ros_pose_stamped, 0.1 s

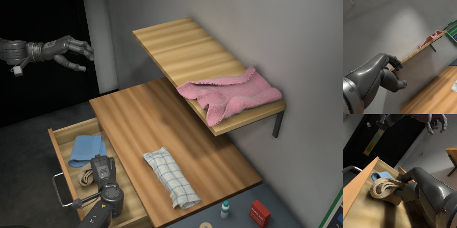R 488 -42 741, 9 66 -75, 10 74 67, 7, tips 18 34 125, 24 56 127, 7 55 126, -10 43 56, -22 42 51. L 548 115 1071, 73 -35 -59, -53 26 -81, 40, tips 15 -19 124, 24 -75 126, 6 -74 125, -10 -40 66, -21 -39 60. Base. Camera 348 -911 1771, 32 66 -68, 89 -45 -1
right_pose: {position: {x: 0.4880, y: -0.0420, z: 0.7412}, orientation: {x: 0.064, y: 0.932, z: 0.355, w: 0.025}}
right_gripper: {position: 0.0068}
right_thumb: {thumb_x: 0.0183, thumb_y: 0.0339, thumb_z: 0.1251}
right_index: {index_x: 0.0242, index_y: 0.0562, index_z: 0.1270}
right_middle: {middle_x: 0.0068, middle_y: 0.0553, middle_z: 0.1260}
right_ring: {ring_x: -0.0104, ring_y: 0.0432, ring_z: 0.0555}
right_little: {little_x: -0.0219, little_y: 0.0417, little_z: 0.0508}
left_pose: {position: {x: 0.5483, y: 0.1146, z: 1.0710}, orientation: {x: -0.474, y: 0.755, z: -0.384, w: 0.243}}
left_gripper: {position: 0.0401}
left_thumb: {thumb_x: 0.0150, thumb_y: -0.0193, thumb_z: 0.1243}
left_index: {index_x: 0.0238, index_y: -0.0746, index_z: 0.1257}
left_middle: {middle_x: 0.0064, middle_y: -0.0742, middle_z: 0.1254}
left_ring: {ring_x: -0.0097, ring_y: -0.0403, ring_z: 0.0660}
left_little: {little_x: -0.0215, little_y: -0.0390, little_z: 0.0595}
base: {forward: 0.0000, left: 0.0000, turn_left: 0.000}

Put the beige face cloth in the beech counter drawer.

right_pose: {position: {x: 0.4878, y: -0.0517, z: 0.7350}, orientation: {x: 0.064, y: 0.937, z: 0.342, w: 0.026}}
right_gripper: {position: 0.0004}
right_thumb: {thumb_x: 0.0171, thumb_y: 0.0594, thumb_z: 0.1150}
right_index: {index_x: 0.0207, index_y: 0.0406, index_z: 0.1209}
right_middle: {middle_x: 0.0056, middle_y: 0.0441, middle_z: 0.1202}
right_ring: {ring_x: -0.0106, ring_y: 0.0435, ring_z: 0.0553}
right_little: {little_x: -0.0213, little_y: 0.0410, little_z: 0.0516}
left_gripper: {position: 0.0400}
left_thumb: {thumb_x: 0.0151, thumb_y: -0.0191, thumb_z: 0.1243}
left_index: {index_x: 0.0237, index_y: -0.0744, index_z: 0.1257}
left_ring: {ring_x: -0.0099, ring_y: -0.0403, ring_z: 0.0654}
left_little: {little_x: -0.0209, little_y: -0.0388, little_z: 0.0591}
